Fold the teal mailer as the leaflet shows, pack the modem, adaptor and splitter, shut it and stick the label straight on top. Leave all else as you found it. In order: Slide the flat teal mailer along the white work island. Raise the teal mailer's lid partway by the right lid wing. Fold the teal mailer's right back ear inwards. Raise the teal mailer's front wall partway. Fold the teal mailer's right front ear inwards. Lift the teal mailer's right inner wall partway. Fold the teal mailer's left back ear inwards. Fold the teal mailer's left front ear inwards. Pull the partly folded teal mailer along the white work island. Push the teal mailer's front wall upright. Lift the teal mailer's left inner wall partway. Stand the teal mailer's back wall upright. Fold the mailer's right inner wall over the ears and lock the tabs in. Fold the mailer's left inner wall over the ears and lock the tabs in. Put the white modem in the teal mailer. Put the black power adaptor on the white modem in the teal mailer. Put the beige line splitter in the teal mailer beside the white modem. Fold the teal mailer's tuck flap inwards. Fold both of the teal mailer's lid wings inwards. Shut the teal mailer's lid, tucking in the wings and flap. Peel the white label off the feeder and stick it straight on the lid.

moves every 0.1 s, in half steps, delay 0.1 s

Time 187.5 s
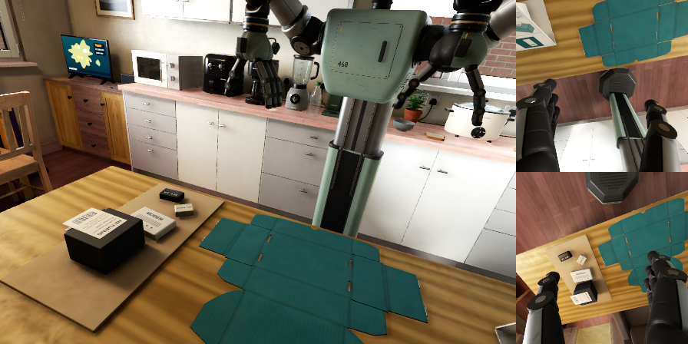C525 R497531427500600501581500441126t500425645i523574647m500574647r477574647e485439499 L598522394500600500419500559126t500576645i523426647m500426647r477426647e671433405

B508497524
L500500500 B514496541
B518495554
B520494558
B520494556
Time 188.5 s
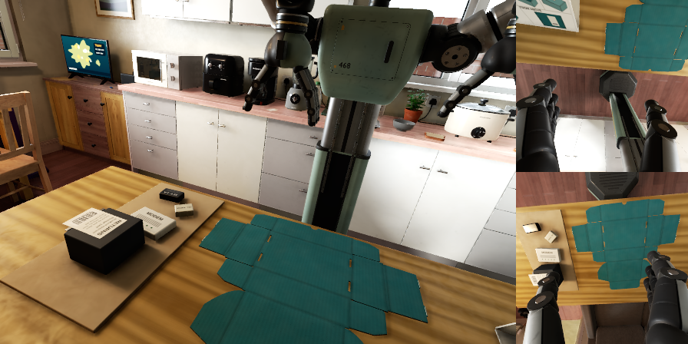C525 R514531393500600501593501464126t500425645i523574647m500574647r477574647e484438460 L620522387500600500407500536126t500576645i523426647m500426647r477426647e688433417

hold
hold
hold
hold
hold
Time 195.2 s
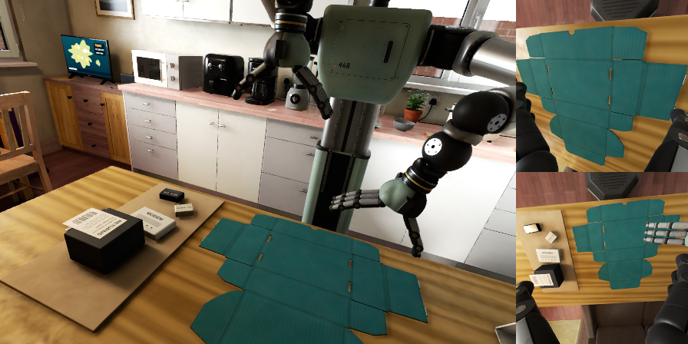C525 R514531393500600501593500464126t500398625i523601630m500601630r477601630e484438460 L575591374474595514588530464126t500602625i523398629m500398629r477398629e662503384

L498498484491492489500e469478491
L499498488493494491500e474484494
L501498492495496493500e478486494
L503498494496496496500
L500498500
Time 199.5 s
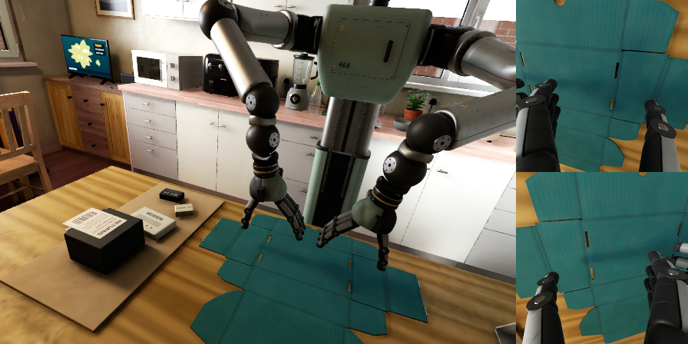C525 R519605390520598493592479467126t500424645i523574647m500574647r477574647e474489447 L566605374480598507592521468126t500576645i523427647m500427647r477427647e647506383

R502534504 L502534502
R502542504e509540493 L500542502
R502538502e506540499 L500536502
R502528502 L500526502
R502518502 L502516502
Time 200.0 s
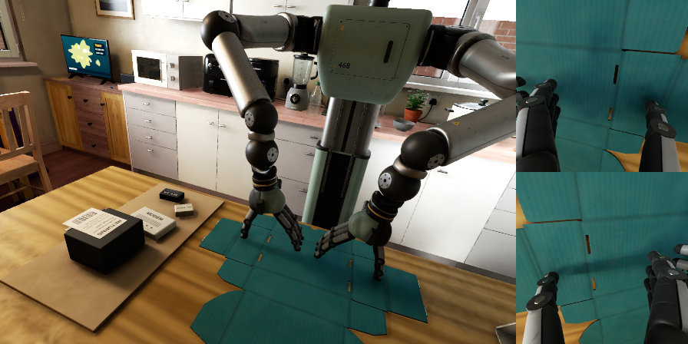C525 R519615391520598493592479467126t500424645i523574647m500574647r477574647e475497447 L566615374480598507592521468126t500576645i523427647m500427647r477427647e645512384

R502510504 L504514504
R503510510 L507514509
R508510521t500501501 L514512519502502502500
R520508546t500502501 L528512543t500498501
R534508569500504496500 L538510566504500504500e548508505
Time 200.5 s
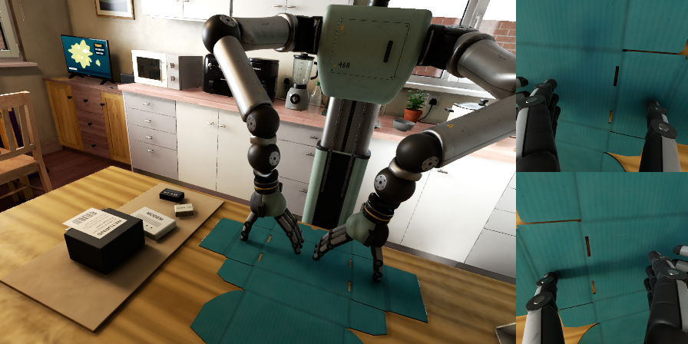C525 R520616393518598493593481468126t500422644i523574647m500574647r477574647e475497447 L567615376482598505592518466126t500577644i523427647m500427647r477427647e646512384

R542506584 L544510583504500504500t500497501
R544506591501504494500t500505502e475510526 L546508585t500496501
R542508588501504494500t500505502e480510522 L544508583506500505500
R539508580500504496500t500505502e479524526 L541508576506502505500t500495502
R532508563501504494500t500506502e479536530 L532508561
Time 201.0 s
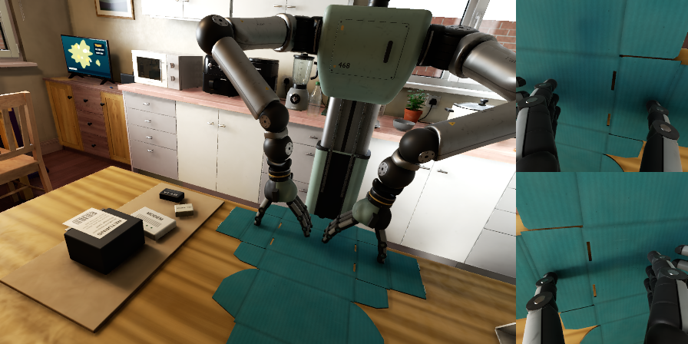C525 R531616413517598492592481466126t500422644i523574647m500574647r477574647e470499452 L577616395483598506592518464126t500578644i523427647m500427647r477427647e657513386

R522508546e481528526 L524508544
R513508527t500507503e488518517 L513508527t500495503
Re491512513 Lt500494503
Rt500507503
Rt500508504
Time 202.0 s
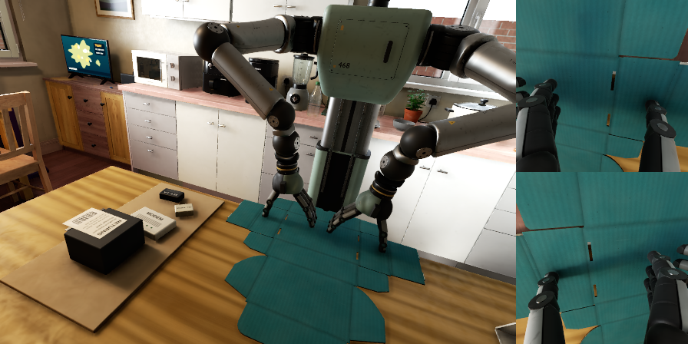C525 R535616422516598493592482465126t500424645i523574647m500574647r477574647e469502454 L582616403483598506591518463126t500577645i523427647m500427647r477427647e660514387

L506508517t500493502
R505508511
Lt500492502
Rt500509503 Lt500492503
R505506509t500506501i500498500m500498500r500498500
R505498509t500507500i500495500m500495500r500495500 L501500510
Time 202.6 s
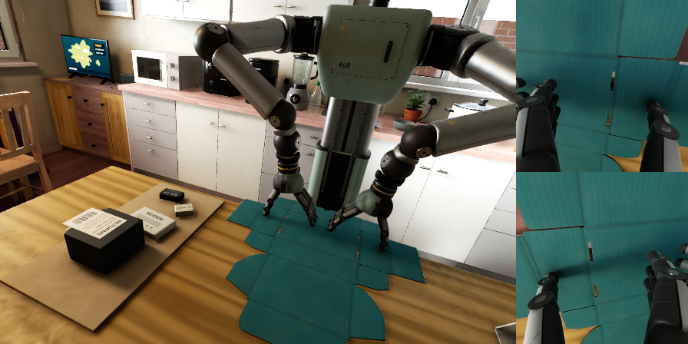C525 R535616423516598493592483465126t500424645i523574647m500574647r477574647e469502454 L582616404483598506591518463126t500577644i523427647m500427647r477427647e660514387

R503486506499504492500t500509500i500492500m500492500r500492500 L503490512
R496468500497504490500t500511501i500490500m500490500r500490500 L512480521504498502500t500492503
R487454493495504489500t500510500i500490500m500490500r500490500 L525476536500498498500t500497501
R472454479489504485500t500508500i500490500m500490500r500490500 L538486560497498492500t500504499
R457462468486506479500t500507500i500490500m500490500r500490500 L551500579495498485500t500506498e486506499
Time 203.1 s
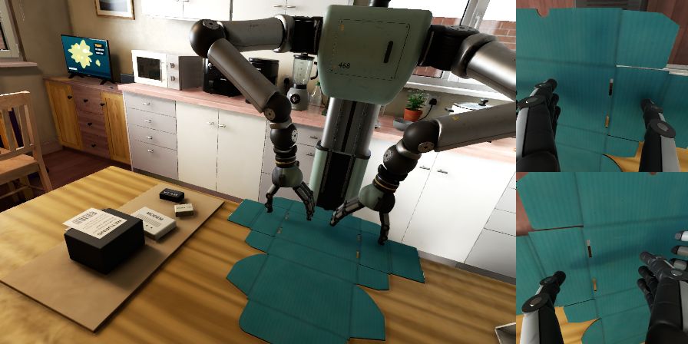C525 R534609422523597490590475463105t500437645i523560647m500560647r477560647e462498463 L586612410484599506592517464125t500569647i523427647m500427647r477427647e663513387

R444470458485508472500t500506500i500489500m500489500r500489500 L552506587494500483500e472514497
R436472452483510470500t500506500i500489500m500489500r500489500 L554510588494500483500e466522499
R436474450483510470500t500507500i500489500m500489500r500489500 L547516575495500487500
R438474450481510470500t500508500i500489500m500489500r500489500 L539518558495500489500
R440474450481510470500t500509500i500496500m500496500r500496500e486510545 L525522535
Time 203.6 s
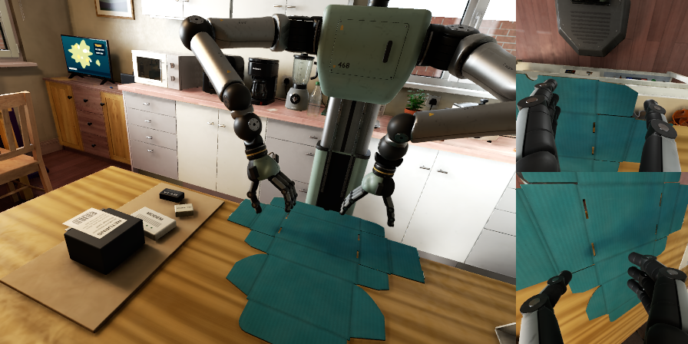C525 R518601409545585473576448462080t500446646i523544647m500544647r477544647e452498484 L600615431497600501593503464126t500575645i523427647m500427647r477427647e655519388

R442478450481510468500t500510500i500496500m500496500r500496500e491510533 L513528515500500496500
R449490449481510470500t500510500 L506530505500500498500
R454504451483510470500t500501499 L502528502
R461514448481510470500t500511499i500491499m500491499r500491499 L502524502
R471526449481510470500t500500499i500499500m500499500r500499500 L502518500
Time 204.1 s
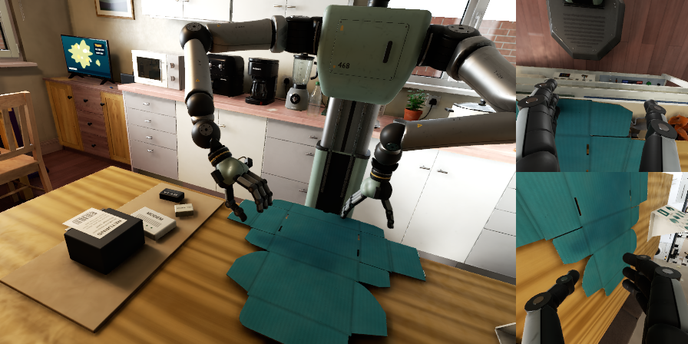C525 R503598394563563455554423467065t500456645i523538647m500538647r477538647e451505488 L603622434500600500593500464126t500575645i523427647m500427647r477426647e655524390

R473532449481510470500t500503500 L502512500
R473532449481510470500
R474530451483510470500
R478528456484510474500t500501500 L502500502
R483520466488508481500
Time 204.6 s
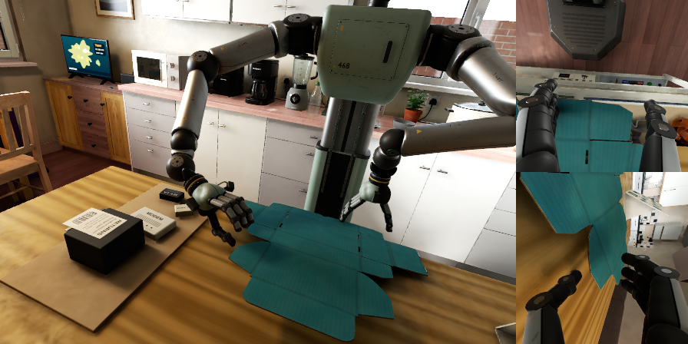C525 R495606380572535441528406478060t500460645i523537647m500537647r477537647e461527481 L602624434500600500593500464126t500575645i523427647m500427647r477426647e655525390

R490516481491506487500
R497506492 Lr500500499
hold
R502496500
hold
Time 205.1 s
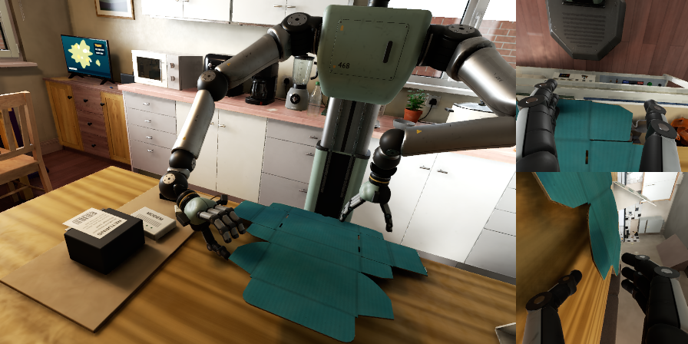C525 R493609376573526436520403483060t500460645i523537647m500537647r477537647e466534479 L603624434500600500593500464126t500575645i523427647m500427647r477426646e655525390

hold
Lr500500501
L502500500
R504498502 L504502498r500501501
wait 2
Lr500502501
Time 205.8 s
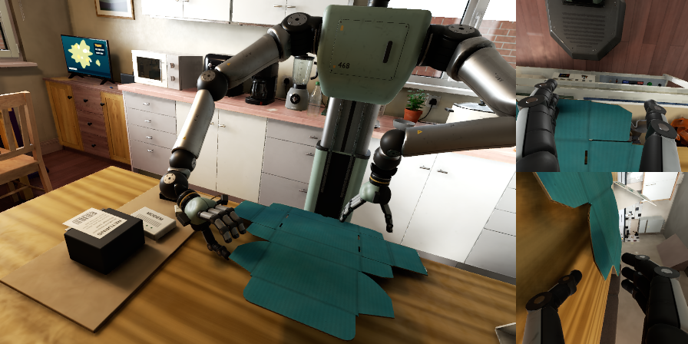C525 R493609376573526436520403483060t500460645i523537647m500537647r477537647e466534479 L603625434500600500593500464126t500575645i523427647m500427647r477425646e656525390

hold
R508498499
R517498494
R530498485 Lr500503501
R544500478
R555500473 L502498502
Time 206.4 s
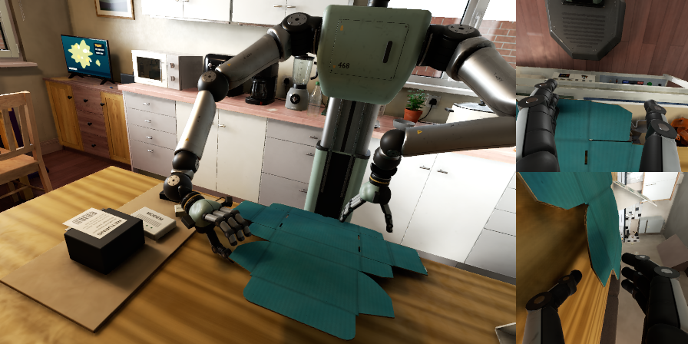C525 R499609372573526436520403483060t500460645i523537647m500537647r477537647e468534477 L603625434500600500593500464126t500575645i523427647m500427647r477426647e656525390

R559500471 L502494502
R555496475 L502484500
R542490482498498502500 L500468500
R527486491496498504500 L494458495
R514486497498498504500 L488454481496500502500r500499500e484460482
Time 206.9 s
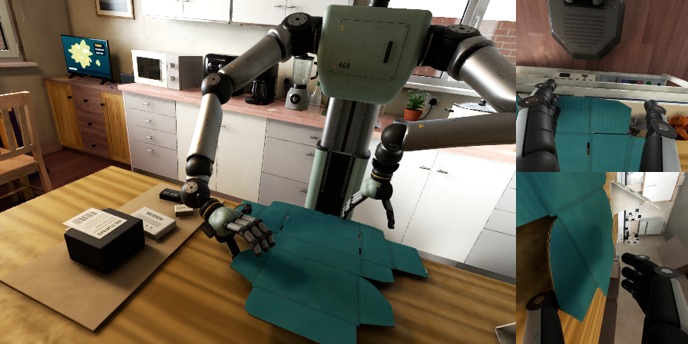C525 R511608366573526437521403485060t500460645i523537647m500537647r477537647e470535473 L602618433500600500593500464126t500575645i523427647m500427647r477427647e655522389

R506490503 L480460460492500503500e476440476
L466474434487500505500e480446480
L461486426487500507500e495466489
L468494437489500507500e505480494
L477496448489500505500
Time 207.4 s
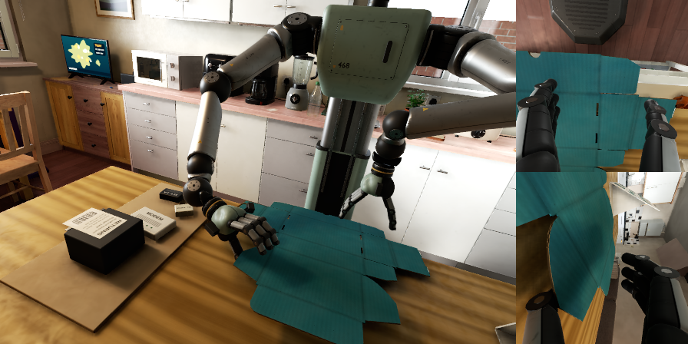C525 R512607366573527437522404485060t500460645i523537647m500537647r477537647e470534473 L594612418495599491593501464126t500575645i523427647m500427647r477426647e652511385

L476496452489500505500
L471498445489500507500e508502503
L463500426485500509500e512506503
L465510428483500508500e504508502
L475522449485500509500
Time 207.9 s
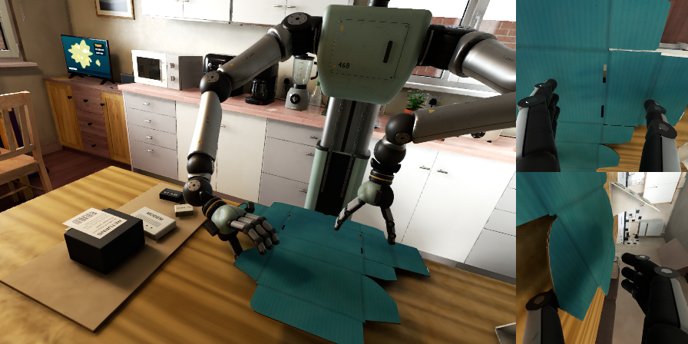C525 R512607366573527437522404485060t500460645i523537647m500537647r477537647e470534473 L585613400489597479593503463126t500575645i523427647m500427647r477426647e653511385

R502496502498498502500 L487530473487500507500
R502492504 L497532492
R505480509495496506500 L502526502496502502500
R509462515489490511500e478464500 L504522504
R514448521484486517500t500502500 L504520504
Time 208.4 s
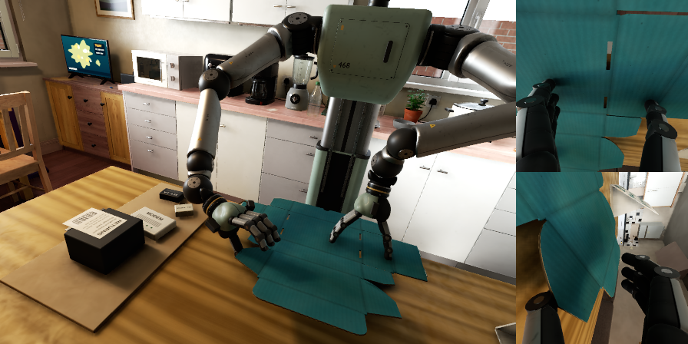C525 R513603368574527439527404490061t500459645i523537647m500537647r477537647e467530473 L582618396484595473593505463126t500576645i523425646m500427647r477426647e654514386

R517438530482482520500t500503500
R520434540480480522500t500503500
R522436548478478524500t500503499
R523444554478478522500 Li500502501
R525448559478478522500t500503499
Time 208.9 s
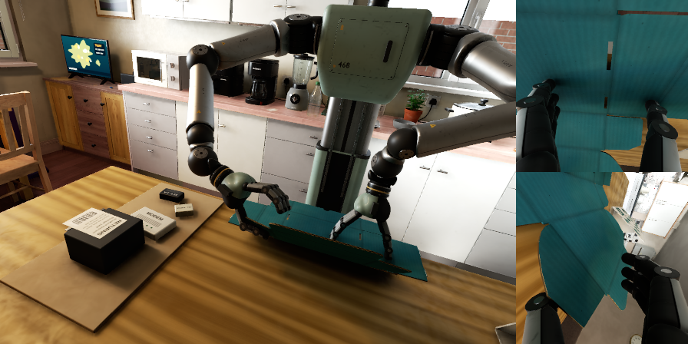C525 R518587379579532447546412515060t500460645i523537647m500537647r477537647e456513480 L582618396484595473593505463126t500576645i523425646m500427647r477426647e654514386

R526456563478478520500
R526464567478476520500t500503500e479452526
R527470571476476520500e481454530 Lt500498501i500503501
R529476575476476520500e485462531
R529484579478478516500
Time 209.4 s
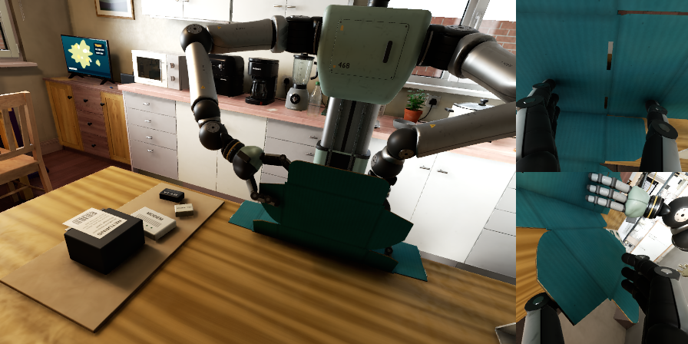C525 R525578398582537456555429544059t500460644i523537647m500537647r477537647e450500489 L582618396484595473593505463126t500577644i523425646m500427647r477426647e654514386

R529492579483482512500e487488547
R526498569489488509500e492502543
R518500548495494506500 Lt500497502
R511500527498496502500
R507500511t500502501 Li500504502
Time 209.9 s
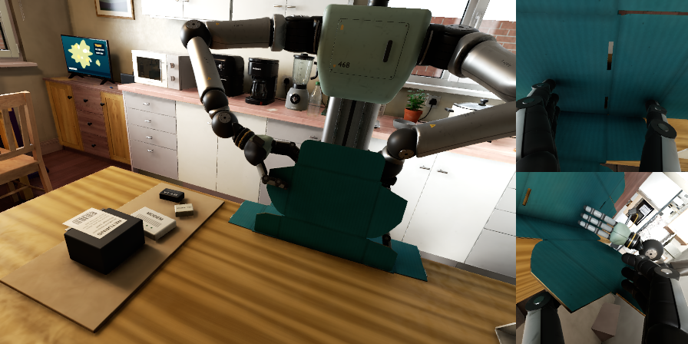C525 R531577414583539461555439556059t500461645i523537647m500537647r477537647e448499499 L582618396484595473593505463126t500576645i523425646m500427647r477426647e654514386

Lt500497501
hold
Rt500501500
R499498494502502500500t500498500i500503500m500503500r500503500 Lt500496501
R494498479502504498500t500493500i500507500m500507500r500507500
R486500460507506495500t500488500i500510500m500510500r500510500 Lt500496501
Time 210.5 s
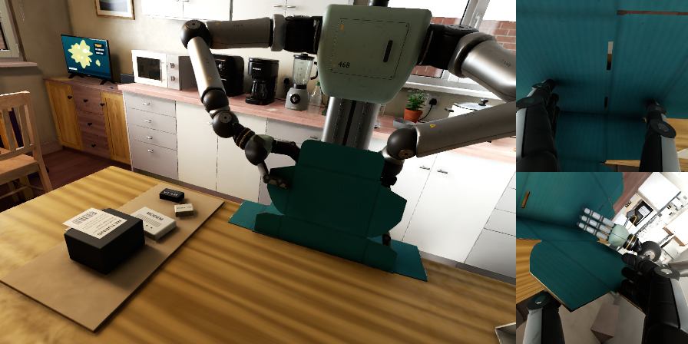C525 R530577413583539460556438555061t500461645i523539647m500539647r477539647e448499499 L582618396484595473593505463126t500576645i523425646m500427647r477426647e654514386

R475502441511508493500t500484499i500511499m500511499r500511499 L504520504i500505503
R468504431515514489500t500482498i500511499m500511499r500511499 Li500506503
R464508430519518486500t500480498i500511500m500511500r500511500
R458516436522520484500t500479497i500512500m500512500r500512500
R451522441522522482500t500481496i500511500m500511500r500511500e513526469 L504520504500500496500t500495502i500506502
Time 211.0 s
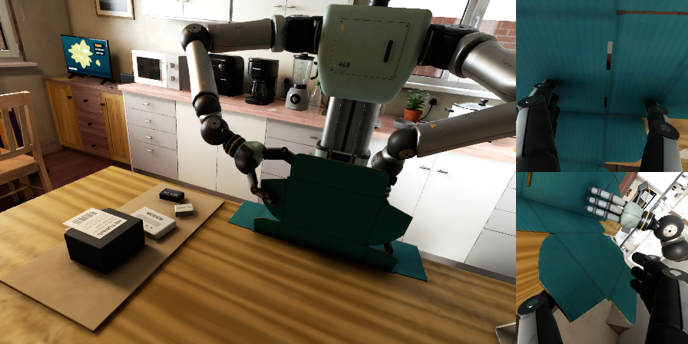C525 R522578396582536456554426540101t500437644i523555647m500555647r477555647e451504490 L582618396484595473593505463126t500577644i523425647m500427647r477426647e654514386

R442528450520522482500t500484496i500511500m500511500r500511500 L504520504502500496500
R434532456520520482500t500492499i500510500m500510500r500510500 L504520502503498494500
R431536465522520484500t500501503i500508500m500508500r500508500 L504520502505498492500t500494503i500506503
R436536478521518486500t500503504i500506500m500506500r500506500 L504520502507498493500i500507503
R452534493521518490500 L504520502509498493500
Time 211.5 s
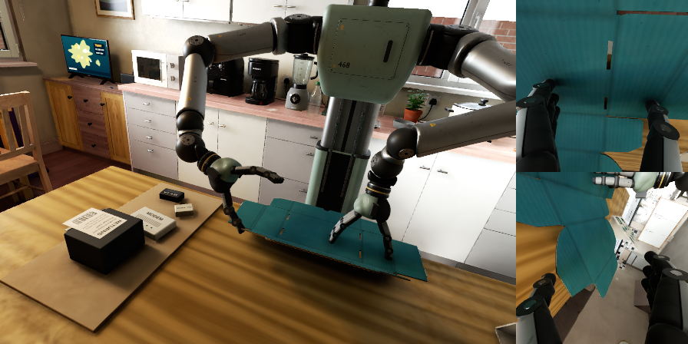C525 R504587384579533448546412514126t500422643i523572647m500572647r477572647e454513485 L582618395487597478593504463126t500576644i523425646m500427647r477426647e653514386

R477530508520516496500 L504520502509498493500
R496528518522514500500 L504520502507498493500t500494503i500508503
R514522521524514504500 L504520504507498493500
R520522524526514506500 L504520504507498495500
R520524524526512504500 L506520505505498494500i500508502
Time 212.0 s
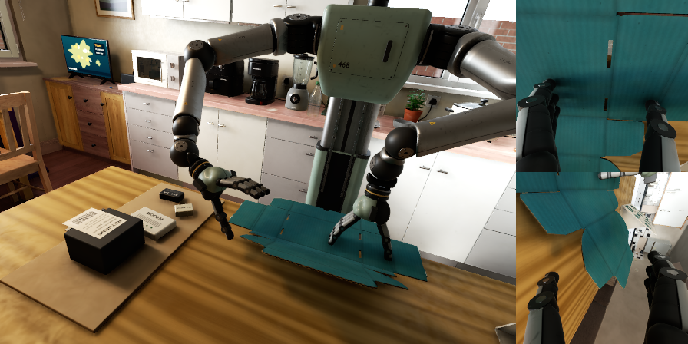C525 R501595388572543445544411488126t500424645i523574647m500574647r477574647e453512489 L582618395491599487593503463126t500577645i523425647m500427647r477426647e651513385

R520524524524512504500 L506520505t500493503
R518520522522512504500
R514516517520510504500
R511512511514506503500 Lt500493502
R508506505 Li500509503
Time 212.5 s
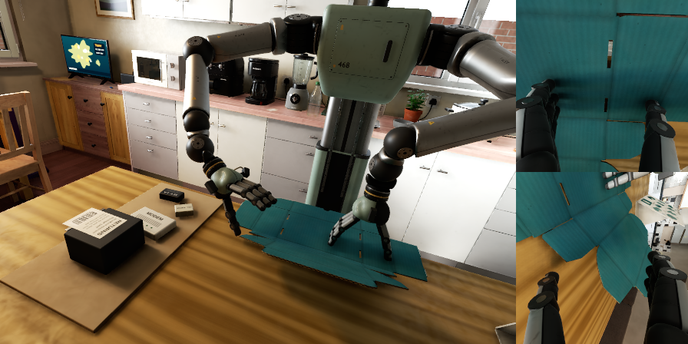C525 R505601393564556448544417466126t500424645i523574647m500574647r477574647e452510491 L582619395493599488593503463126t500577645i523425646m500427647r477426647e650513385

R504502502502502500500 Li500509504
R502500500502500500500 Lt500492503
Li500510504
hold
R508500497500498500500 Li500510504
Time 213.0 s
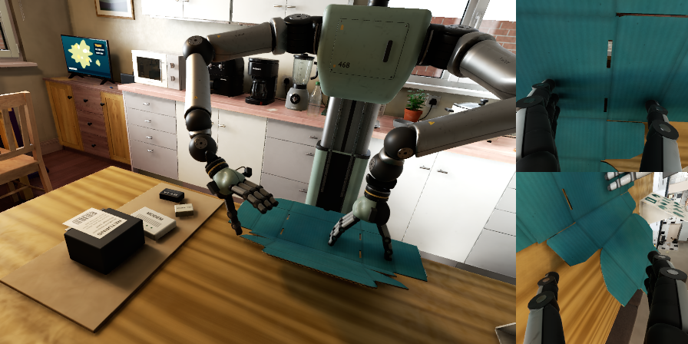C525 R506602394564557449544418464126t500424645i523574647m500574647r477574647e452510491 L582619395493599488593503463126t500577644i523425646m500427647r477426647e650513385

R519500492500494500500e506500476 Lt500491503
R533502487500488500500e510498463 Li500511504
R548506484500482500500 Lt500491504
R551502495500480500500
R545490514500484500500
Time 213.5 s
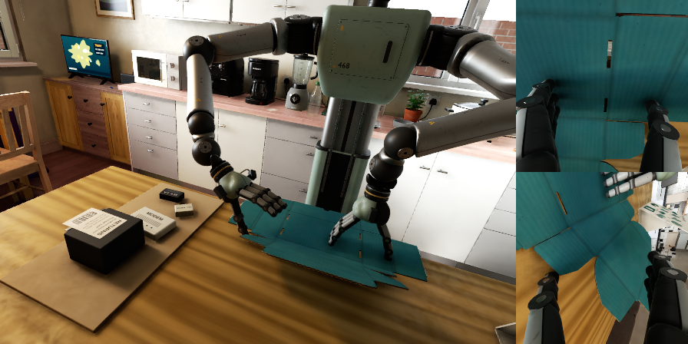C525 R514603391569557456548418469126t500423645i523574647m500574647r477574647e454511482 L582619395493599488593503463126t500577644i523425646m500427647r477426647e650513385

R547474533500490500500t500502501
R548462543500496500500t500503501 Lt500490504i500511505
R553458539t500503501
R564460524498500496500 Li500512504
R572474503497500492500
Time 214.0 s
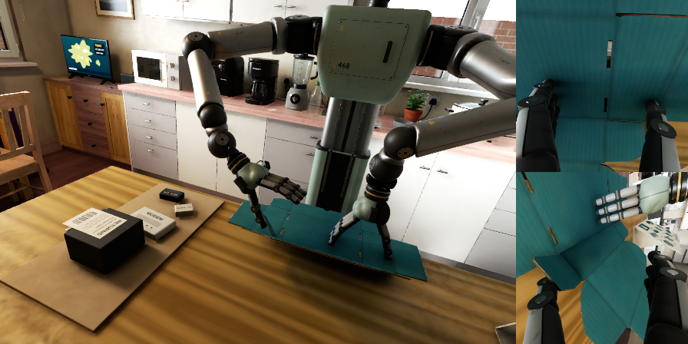C525 R526595400571557460550418472126t500424645i523574647m500574647r477574647e452507487 L582618395492599488593503463126t500576645i523425647m500427647r477426647e650513385

R574494483495500489500t500502501e517524467
R565512470493500487500e524534458 Li500513504
R548526464493500487500
R526520476495500491500
R502500498498500498500 Lt500490503
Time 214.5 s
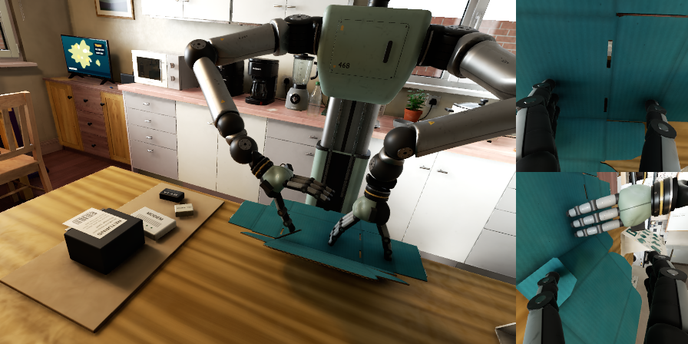C525 R543596394577548457542412476126t500425645i523574647m500574647r477574647e457515479 L582619395493599488593503463126t500576645i523425646m500427647r477426647e650513385

R476484520501500506500
R450476537507502513500 Li500514504
R443480549507506511500
R450492560503510506500t500499500 Lt500489504
R471500574500516500500e478486578
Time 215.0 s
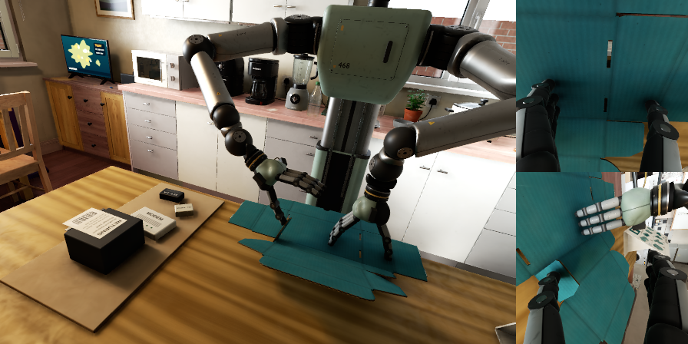C525 R533592402572554456546416472126t500426646i523574647m500574647r477574647e451508492 L582619395493599488593503463126t500576644i523425646m500427647r477426647e650513385

R495500590495524493500t500499499e483496595 Li500515505
R519498600491528489500e491506600
R532500606489530487500e499514590
R543504600489530489500e506522569 Lt500488505
R553510597489528489500e512538547 Li500516506
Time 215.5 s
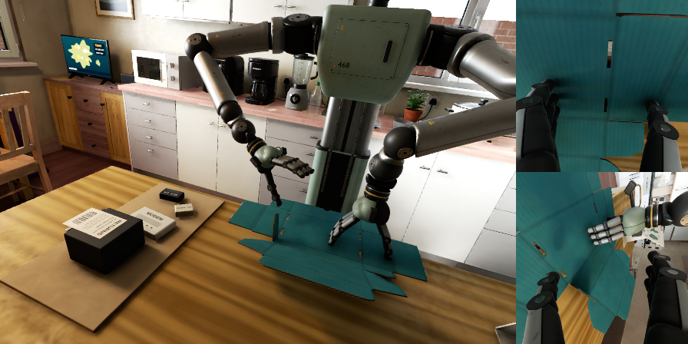C525 R535592428563546437533411468126t500425645i523574647m500574647r477574647e450510515 L582619395493599488593503463126t500576644i523425646m500427647r477426647e650513385

R559512594487526489500e517554528
R562514592487524491500e527572515
R558520586489524493500e535584517
R549532571491520493500e542588522
R537546550492514495500e545580514 Li500517505
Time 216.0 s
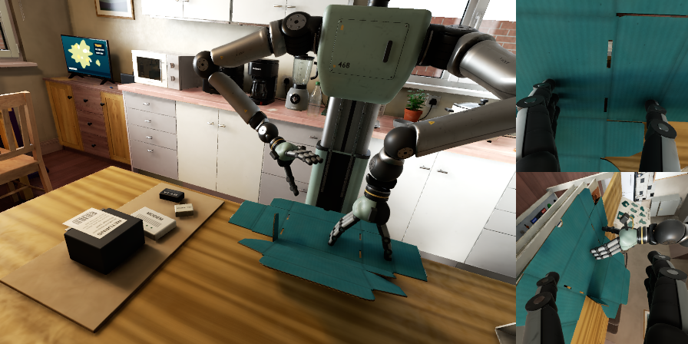C525 R550596452549534420518406471126t500424645i523574647m500574647r477574647e457529522 L582619395493599488593503463126t500576645i523425646m500427647r477426647e650513385

R528558527496508498500
R517556510 Lt500488504
R510544503500502500500
R506526503
hold
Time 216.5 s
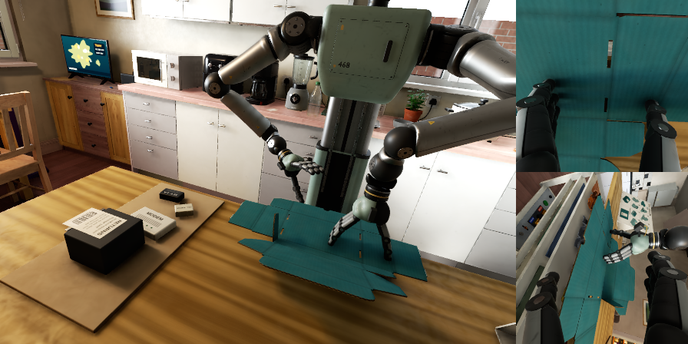C525 R555609457546531416515405473126t500424645i523574647m500574647r477574647e465541522 L582619395493599488593503463126t500576645i523425646m500427647r477426647e650513385

R502502500
Li500518506
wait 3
R500500498 Lt500487504i500518505
hold
hold
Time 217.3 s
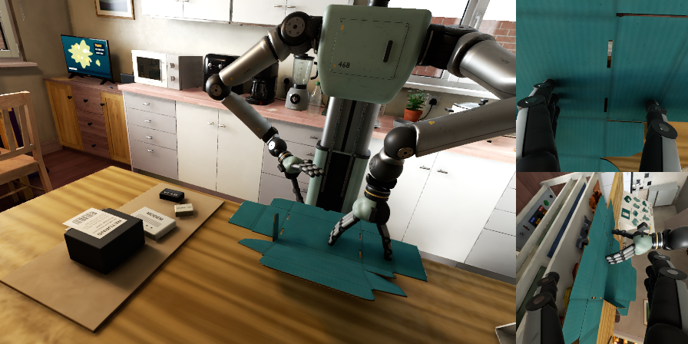C525 R555610457545531417515405473126t500424645i523574647m500574647r477574647e465541521 L582619395493599488593503463126t500576645i523425646m500427647r477426647e650513385

R500500500 Lt500487505
hold
R500500498 Li500519506
R501500490
R502500478
R501496464
R500490456502500500500 Lt500486505
